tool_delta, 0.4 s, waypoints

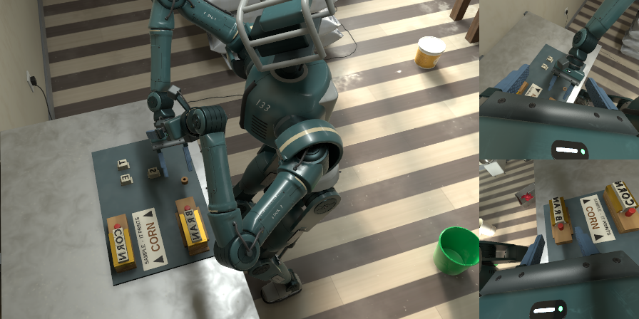R -178 1081 798, 24 62 -75, -95 0 -31, 60. L -176 881 794, -54 66 52, 77 14 63, 110. Base. Camera 1231, 0 79 61, 100 0 0

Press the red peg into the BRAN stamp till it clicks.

done
